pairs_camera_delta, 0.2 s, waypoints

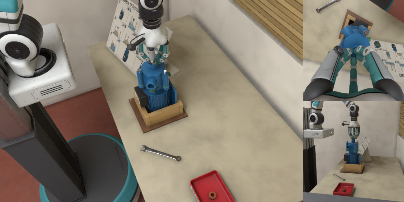R 12 -153 966, 6 62 78, 14 -78 61, 15, tips 0 -14 146, 14 -4 147, 9 12 147, -10 14 147, -15 -5 147. Base. Camera 973, -8 -62 -78

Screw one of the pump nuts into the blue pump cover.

position x=+9 y=+2 z=-9 rotation rx=-0.7 ry=-14.6 rz=-18.1 grip=-7 thumb thumb_x=+0 thumb_y=+3 thumb_z=-1 index index_x=-4 index_y=+1 index_z=-1 middle middle_x=-2 middle_y=-3 middle_z=-1 ring ring_x=+3 ring_y=-4 ring_z=+0 little little_x=+4 little_y=+1 little_z=-1 | base forward=+0 left=+0 turn_left=+0.0
